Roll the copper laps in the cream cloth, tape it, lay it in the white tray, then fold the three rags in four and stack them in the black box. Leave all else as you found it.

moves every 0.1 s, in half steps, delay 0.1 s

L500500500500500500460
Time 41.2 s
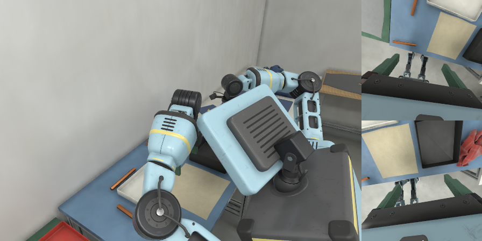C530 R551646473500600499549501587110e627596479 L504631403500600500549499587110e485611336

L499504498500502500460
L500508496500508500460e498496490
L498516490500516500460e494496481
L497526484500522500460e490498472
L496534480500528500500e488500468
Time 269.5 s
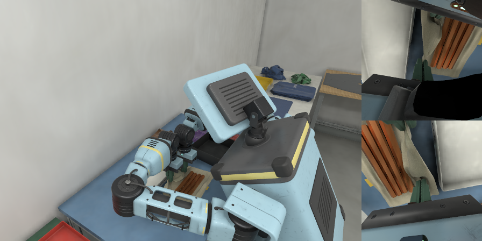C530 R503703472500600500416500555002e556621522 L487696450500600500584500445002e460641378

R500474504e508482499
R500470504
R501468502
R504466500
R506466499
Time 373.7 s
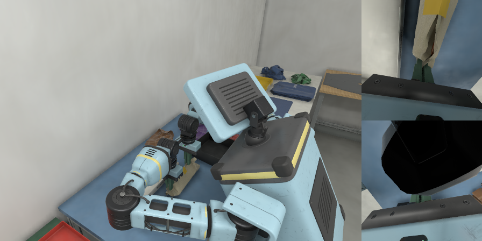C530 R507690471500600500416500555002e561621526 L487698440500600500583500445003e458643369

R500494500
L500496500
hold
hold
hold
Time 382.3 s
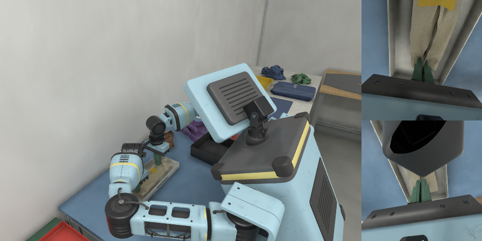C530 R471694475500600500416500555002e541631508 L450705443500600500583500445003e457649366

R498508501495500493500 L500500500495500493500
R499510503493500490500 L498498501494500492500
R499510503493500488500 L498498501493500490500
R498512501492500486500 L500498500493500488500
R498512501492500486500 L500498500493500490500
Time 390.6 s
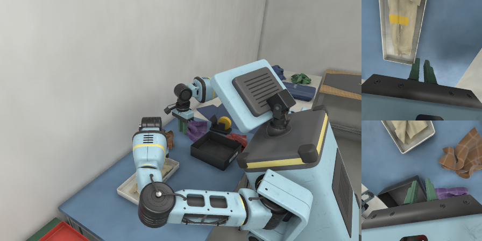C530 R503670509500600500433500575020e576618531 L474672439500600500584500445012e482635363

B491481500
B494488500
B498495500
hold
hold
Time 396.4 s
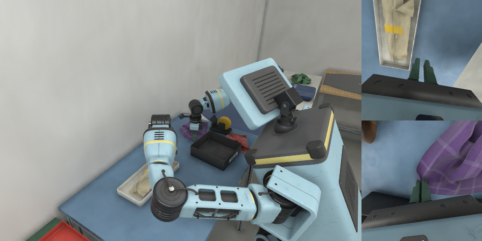C530 R520706542500600500518500598003e595634550 L481672443500600500584500445012e490635368

hold
R500506500499500498506
hold
R500506500500500500500
hold
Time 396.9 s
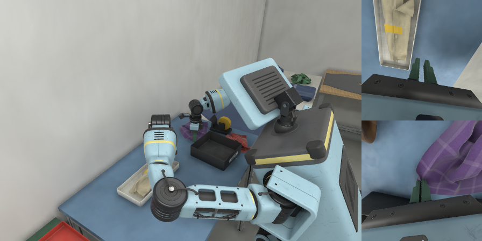C530 R520706542500600500518500598002e595634550 L481672442500600500584500445012e490635368

R500504500
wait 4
R500502500
hold
hold
hold
R500498500500500500504 L499500498502500499532
R500490500 L498498496504500498500
R501478502 L498496494507500495500
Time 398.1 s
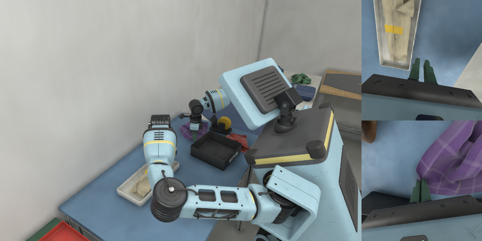C530 R520706542500600500518500598002e595634550 L481672442500600501584500445012e490635368

R500468504 L499494492510500493500
R499456509504494500500 L498494490512500493500
R498444516509490501500 L498492490511500491500
R498430525515484500500e502460490 L499492492513500490500
R496420532519480498500e502450484 L496492491514500492500
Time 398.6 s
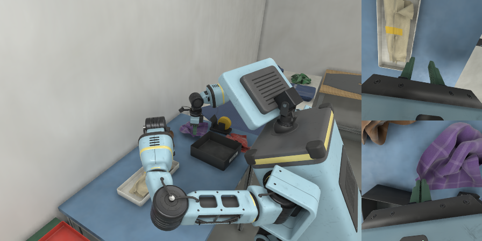C530 R520694545499600504513496599002e596629550 L480670440507599510584500445043e491637362

R495414535522476499500 L498494490512500493500
R494414535524476500500 L498494490512500493500
R494412537524476500500 L499492492511500491500
R495410535524474500500 L496492491513500490500
R495408528520474502500e511458484 L496492491514500492500
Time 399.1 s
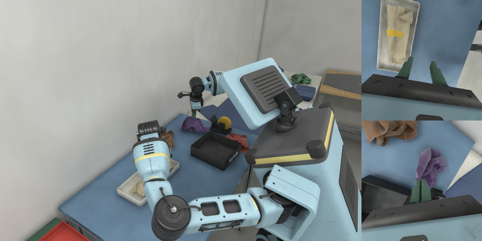C530 R518670555496597525490475596002e598617547 L479668438515596522584500445044e492639355

R493408520519474503500e513458484 L498492490512500493500
R493404509516472506500e519460488 L498492490512500493500
R493402499513472510500 L498492490512500493500
R494400492511472510500e521478498 L498492490511500491500
R495400489510470509500e516484497 L498492490513500490500
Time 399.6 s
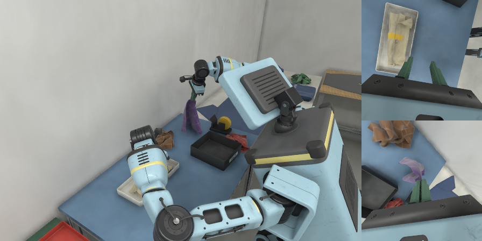C530 R516644558482591536468460586002e602607543 L479666435522592533584500445044e493641349

R494402492508470509500e513490499 L498492490514500492500
R494402485509470511500 L496492491512500493500
R495412467507470510500e507488495 L496490491511500491500
R493424449504470509500e501490493 L498490490511500491500
R492438431501472508500 L498492490512500493500
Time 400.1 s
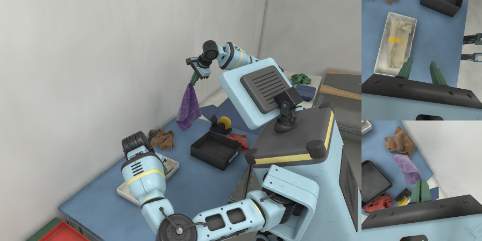C530 R515618551464587534450451571002e605603542 L478663432529585544584500445044e495643344

R494446415499472509500 L496492491512500493500
R495452408497474508500 L495492489513500490500
R498458405498474505500e487492486 L498490490514500492500
R501472402497478503500 L498490490512500493500
R504486403496482502500 L498492490511500491500
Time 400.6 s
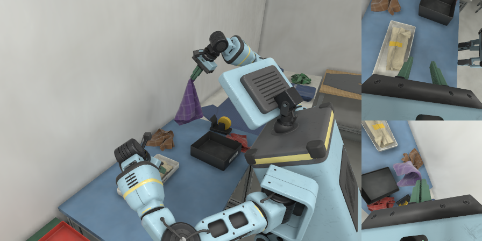C530 R514605527451584523437447557002e604599539 L477661429535577554584500445044e497646339

R507494399497484499500 L496492491511500491500
R510502398497488499500 L495490489512500493500
R511506399497488499500 L497490488514500492500
R510508406498488496500e486486473 L498490490514500492500
R505510426498492496500e487488475 L496490491512500493500
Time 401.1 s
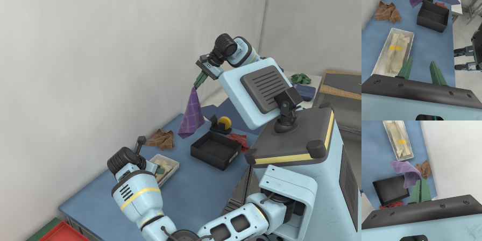C530 R517605500449585514429449549002e600597534 L476658426541567562584500445044e499647335

R499514448e488494483 L495490489511500491500
R496518465498498501500 L498490490511500491500
R495520474500498500500 L498492490512500493500
R495520478 L498492490512500493500
R493518479e483512496 L496490491511500491500
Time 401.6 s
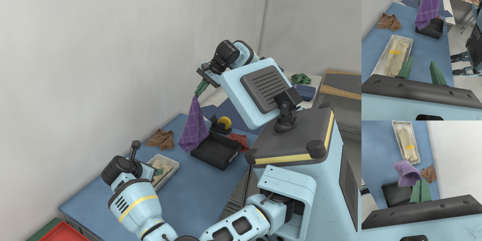C530 R517609488449585513427450547002e597595529 L475656424545556569584500445044e501649332

R494514485e482516499 L497492493508500494500
R497510493e486514502 L498496494505500496500
R501504497
R501500497
hold
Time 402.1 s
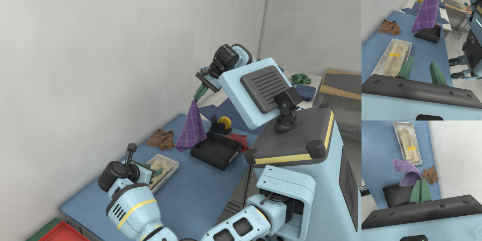C530 R516612485449585513428450547002e594598529 L475654422547550572584500445044e502650331

hold
hold
hold
hold
hold
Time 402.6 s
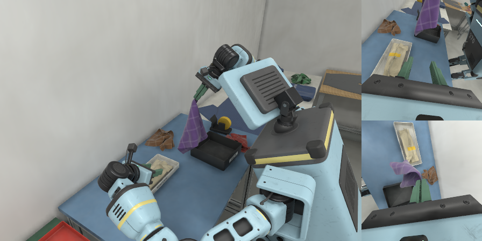C530 R516612485449585513427450547002e593598529 L475654422547550572584500445044e502650331

hold
hold
hold
hold
hold
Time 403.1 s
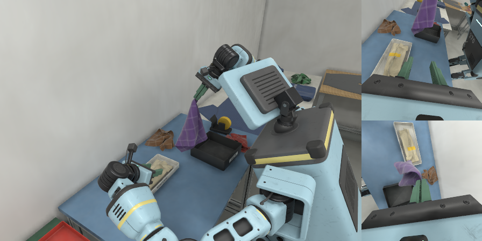C530 R516612485449585513427450547002e593598529 L475654422547550572584500445044e502650331

hold
hold
hold
hold
hold
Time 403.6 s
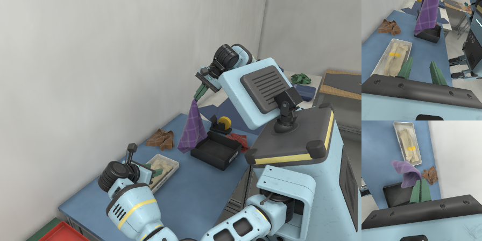C530 R516612485449585513427450547002e594598529 L475654422547550572584500445044e502650331

hold
hold
hold
hold
hold
